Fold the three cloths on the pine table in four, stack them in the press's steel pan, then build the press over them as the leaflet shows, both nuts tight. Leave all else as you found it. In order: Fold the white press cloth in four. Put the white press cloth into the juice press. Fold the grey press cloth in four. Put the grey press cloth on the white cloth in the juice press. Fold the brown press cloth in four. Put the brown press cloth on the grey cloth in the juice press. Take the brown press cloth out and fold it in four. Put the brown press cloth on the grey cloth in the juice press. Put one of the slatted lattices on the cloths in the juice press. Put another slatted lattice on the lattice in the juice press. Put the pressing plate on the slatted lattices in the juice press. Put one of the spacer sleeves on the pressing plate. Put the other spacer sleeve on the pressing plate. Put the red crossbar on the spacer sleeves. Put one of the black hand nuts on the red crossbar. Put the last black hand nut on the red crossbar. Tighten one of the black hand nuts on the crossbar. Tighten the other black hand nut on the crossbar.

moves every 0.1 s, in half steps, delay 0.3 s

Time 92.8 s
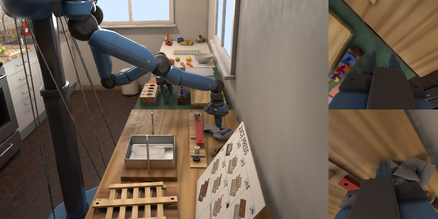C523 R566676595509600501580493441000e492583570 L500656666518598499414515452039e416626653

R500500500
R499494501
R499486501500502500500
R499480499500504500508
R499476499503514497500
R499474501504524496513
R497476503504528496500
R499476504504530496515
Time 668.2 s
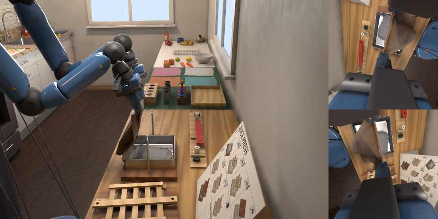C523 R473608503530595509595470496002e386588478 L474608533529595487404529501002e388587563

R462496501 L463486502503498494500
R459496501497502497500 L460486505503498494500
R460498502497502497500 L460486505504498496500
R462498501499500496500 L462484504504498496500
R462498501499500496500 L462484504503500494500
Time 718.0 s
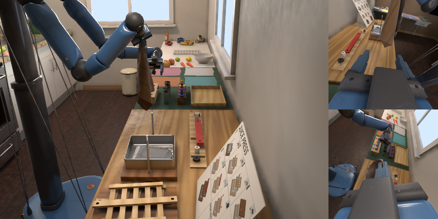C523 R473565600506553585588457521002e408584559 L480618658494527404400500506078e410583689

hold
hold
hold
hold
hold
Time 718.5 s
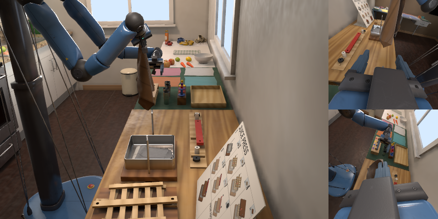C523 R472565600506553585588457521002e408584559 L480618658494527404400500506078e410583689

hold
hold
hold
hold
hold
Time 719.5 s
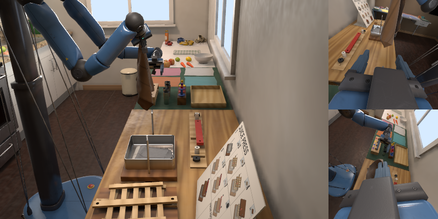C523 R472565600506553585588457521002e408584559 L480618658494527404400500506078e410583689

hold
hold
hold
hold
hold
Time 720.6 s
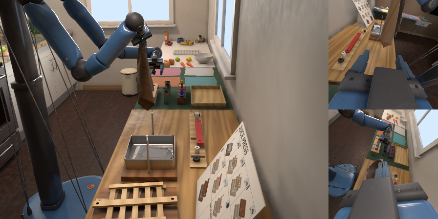C523 R473565600506553585588457521002e408584559 L479618657495527404400500505078e407585688

L468498461497490500494
L468498461497490500500
L468498464497490500495
L469498466497492500500
L474498470497492500497
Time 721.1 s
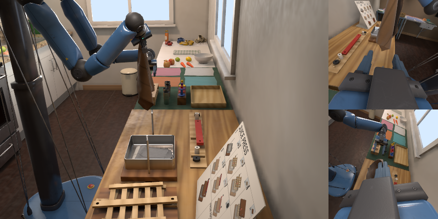C523 R472565600506553585588457521002e408584559 L472617648502526404400500497058e395591683

L481498477497494500500
L485498484500496500500
L493500493500498500500
L499500499
hold
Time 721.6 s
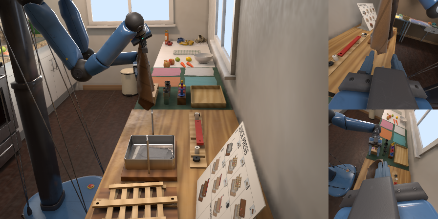C523 R472565600506553585588457521002e408584559 L465617639510524404401500490050e381595678

hold
hold
hold
hold
hold
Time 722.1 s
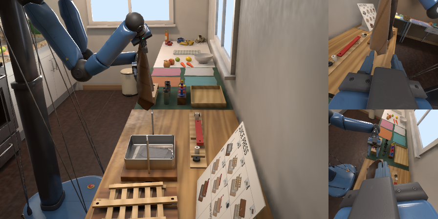C523 R473565600506553585588457521002e408584559 L464617639511524404401500489050e380595677

hold
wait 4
L499498496500500500496
L499496484500502500500
L498494469503504500491
L498494455506506500500
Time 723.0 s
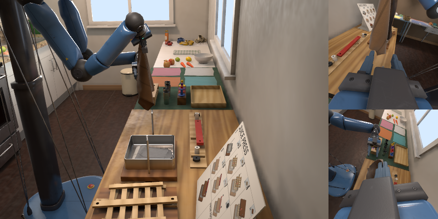C523 R472565600506553585588457521002e408584559 L464617638511524404401500489050e380595677

L497494448506506500493
L498494446506508500500
L497496448506510500495
L498498452504508501500
L499500456503504500500
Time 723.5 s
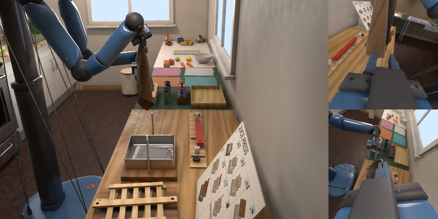C523 R472565600506553585588457521002e408584559 L463616629507527404400500493034e380595676

L498502460
L498506466
L499510470
L500510477500500500497
L500508486
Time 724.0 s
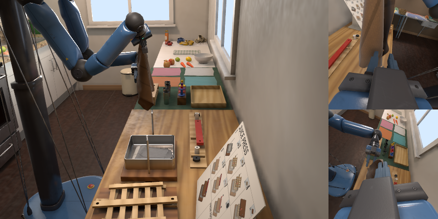C523 R473565600506553585588457521002e408584559 L463616616501531405400500499029e382594673

L500506492
L499504496
hold
hold
L500498500
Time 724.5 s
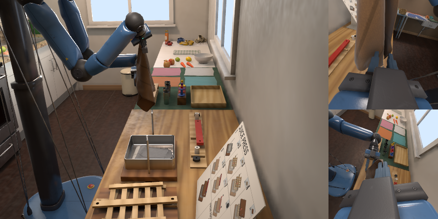C523 R473565600506553585588457521002e408584559 L463618610501531405400500499026e383594672

hold
hold
hold
hold
hold
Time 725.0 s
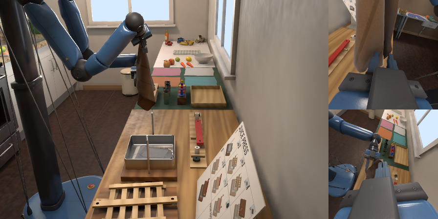C523 R472565600506553585588457521002e408584559 L463618610501531405400500499026e383594672

hold
hold
hold
hold
hold
hold
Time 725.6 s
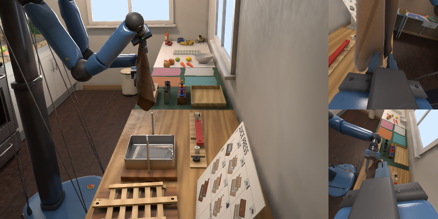C523 R472565600506553585588457521002e408584559 L463618610501531405400500499026e383594672

hold
L499498504
L497494511
L495492518
L495490521
L497488523
L495488524
L495488524
L497488523
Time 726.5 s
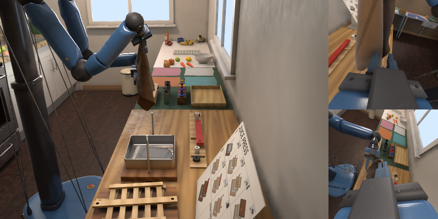C523 R472565600506553585588457521002e408584559 L462616614501531405400500499026e381595673

L497492517
L498496510
L499496504
L499498501
hold
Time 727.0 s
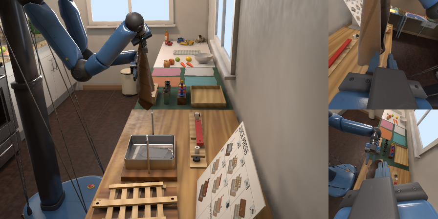C523 R472565600506553585588457521002e408584559 L461614620501531405400500498026e381595674

L500500500
hold
hold
hold
hold
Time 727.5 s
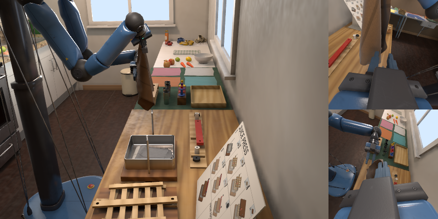C523 R472565600506553585588457521002e408584559 L461614620501531405400500499026e380595674

hold
hold
hold
hold
hold
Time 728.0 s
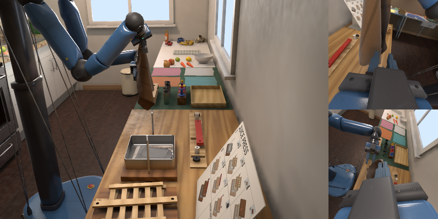C523 R472565600506553585588457521002e408584559 L461614620501531405400500499026e381595674

hold
hold
hold
hold
hold
hold
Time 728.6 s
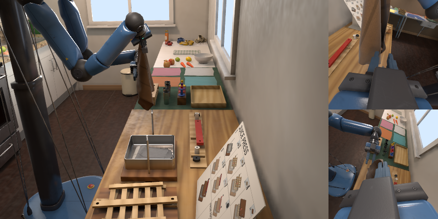C523 R472565600506553585588457521002e408584559 L461614620501531405400500499026e381595674

hold
hold
L496496496
L492490491
L489488488
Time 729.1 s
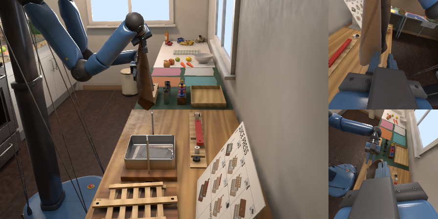C523 R472565600506553585588457521002e408584559 L461614620501531405400500499026e381595674

L486488486
L489492483
L493500479
L498504477
L499506476
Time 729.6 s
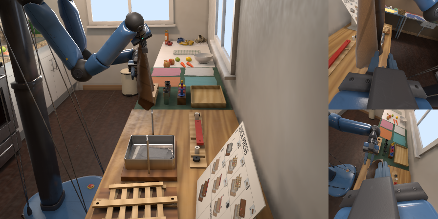C523 R472565600506553585588457521002e408584559 L458611617501531405400500499026e378595674

L496506482
L490504487
L487502490
L485502493
L490502493
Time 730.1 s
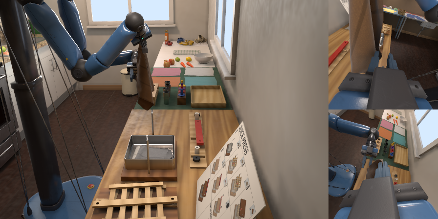C523 R473565600506553585588457521002e408584559 L457613611501531405400500499026e377595673

L496504490
L499504490
L499502493
hold
hold
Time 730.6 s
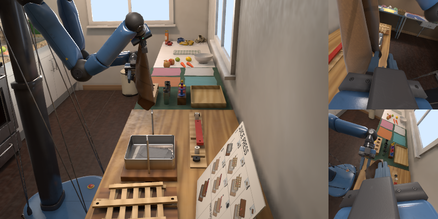C523 R472565600506553585588457521002e408584559 L455613609501531405400500499026e375596673

hold
hold
L500500500
hold
L501504499
L503510500500500500497
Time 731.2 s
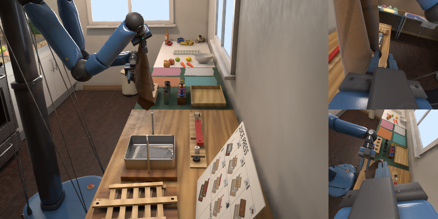C523 R472565600506553585588457521002e408584559 L455613608501531405400500499026e375596673

L503512500
L503510500500500500497
L503506500
hold
hold
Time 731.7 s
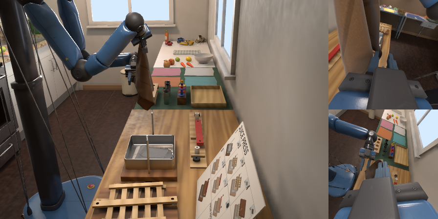C523 R472565600506553585588457521002e408584559 L456616608501531405400500499024e375595673

L499500499500500500477
hold
hold
hold
hold
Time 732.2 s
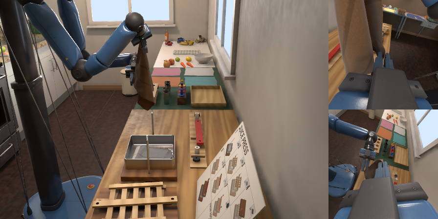C523 R472565600506553585588457521002e408584559 L456616608501531405400500499002e376595673

hold
hold
hold
hold
hold
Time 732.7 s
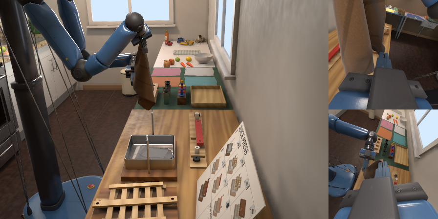C523 R472565600506553585588457521002e408584559 L456616608501531405400500499002e376595673

hold
R497504497499502499500 L501496510506498497500
R493512493496506499500 L502494520513496493500
R489516491493510498500 L504492527517494492500
R487520490493510498500 L504492533521494490500
R486524488492512497500 L504490535524494488500
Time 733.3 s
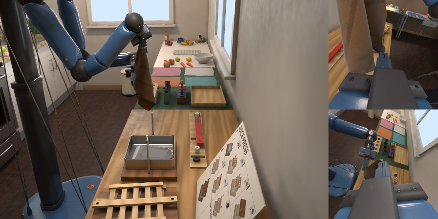C523 R472566599508554584588457519002e406585559 L456616610503535406400502497002e375596673

R488526487492514497500 L506490535526492486500
R489528488492516497500 L506490535526492489500
R487528490492516494500 L505488537526492489500
R487528490492516494500 L506488535526492486500
R487528490492516497500 L505488534526492486500
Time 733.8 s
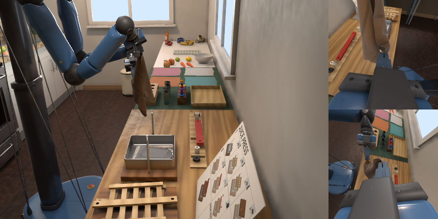C523 R469573596520560578589456511002e397589560 L458613620514555417401514492002e371596673

R489528491492514497500 L504486533527492488500
R489530491492514497500 L505486531527492488500
R489530491493514498500 L504488530527490488500
R489530491493514498500 L504486530526490486500
R489530491492514497500 L504484530526492486500
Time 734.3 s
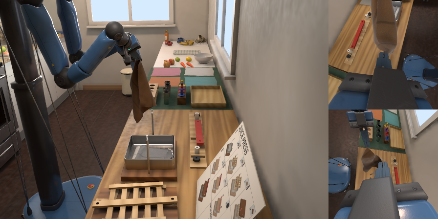C523 R465581593533565569588453502002e385593562 L459610629527571435404528490002e369596673

R489530491493514498500 L504484530527492488500
R489530494493514498500 L502484528527492488500
R489532494493514498500 L502484526526492486500
R490532493493514498500 L502484526526492486500
R490532493493514498500 L502484526527492488500
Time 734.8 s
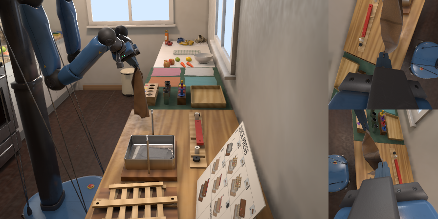C523 R463590591542569559587452493002e373596565 L460606638541581458410542491002e366596673

R492530494493514498500 L502484523524492488500
R492526494493512498500 L501486518520494489500
R493520496496508499500 L500488514516496493500
R496514499497506500500 L500490508511496495500
L501494504
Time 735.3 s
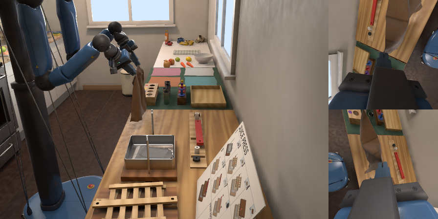C523 R460598589550571549586450486002e363596566 L461602644552582478415553496002e365596674

hold
hold
hold
hold
R499500499 L500500500501500499500
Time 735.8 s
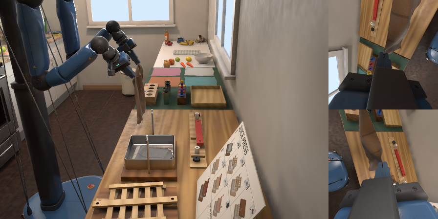C523 R460600589551572546585450484002e359596566 L461600645555582485417556498002e365596674

hold
hold
hold
hold
hold
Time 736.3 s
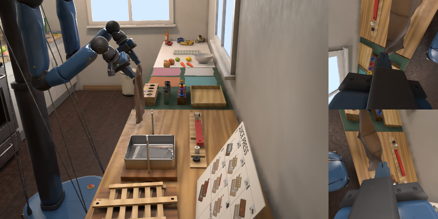C523 R459600589551572546585450484002e359596566 L461600645556582486417556498002e365596674

hold
hold
hold
hold
hold
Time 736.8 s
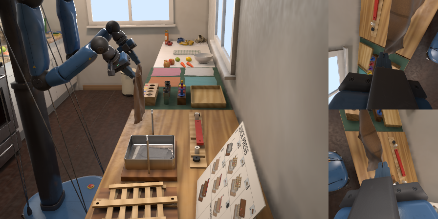C523 R459600589551572546585450484002e359596566 L461600645556582486417556498002e365596674

hold
hold
hold
hold
hold
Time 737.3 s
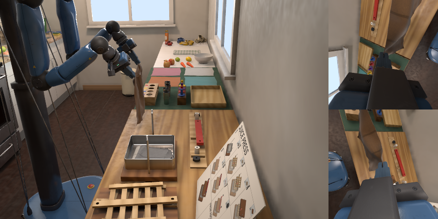C523 R459600589551572546585450484002e359596566 L461600645556582486417556498002e365596674

hold
hold
hold
hold
hold
